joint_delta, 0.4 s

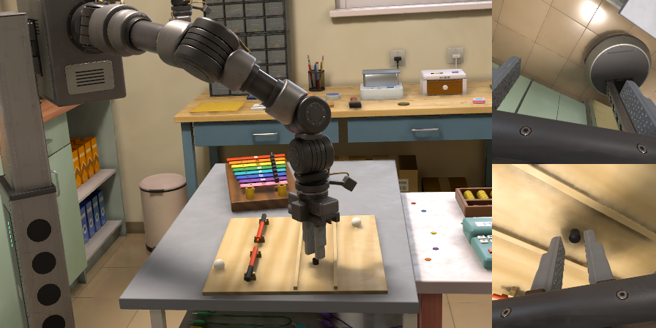R joints 78 79 -120 70 -49 11 -101, 332 -716 838, 0 0 -100, 11 -99 0, 23. L joints 129 38 -124 110 -72 25 136, 498 308 1156, 0 0 -100, -34 -94 0, 110. Torso joints 815. Base. Camera -386 -1871 1413, 43 86 -27, 89 -46 -7

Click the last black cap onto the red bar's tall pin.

R466482496480536512511500 B500500500
